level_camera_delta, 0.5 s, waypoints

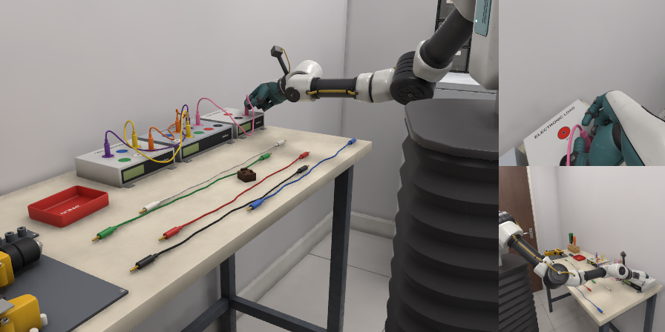R -18 318 1434, -81 59 -3, -4 -1 100, 9, tips 17 30 106, 18 64 108, 7 44 70, -10 41 63, -21 39 58. Base. Camera 390, 0 33 94, 100 1 0

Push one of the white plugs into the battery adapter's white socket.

R533502482512489472502t500499501i500501500m500499504r500500503l500500502 B500500501
